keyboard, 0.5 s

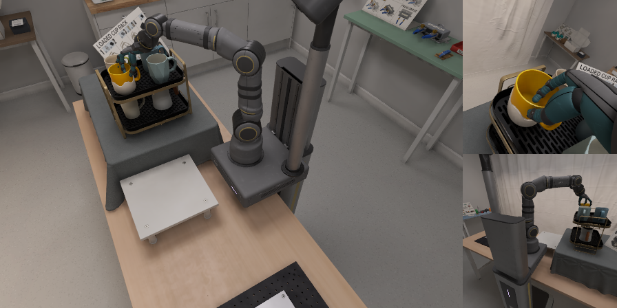R -376 585 930, -23 93 -28, -82 -3 57, 37, tips 12 29 105, 17 52 104, 4 106 99. Base. Camera 1095, -1 74 67, 100 1 0

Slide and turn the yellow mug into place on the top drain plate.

> z6 thumb -1 -30 12 index 0 4 0 middle -2 32 -9
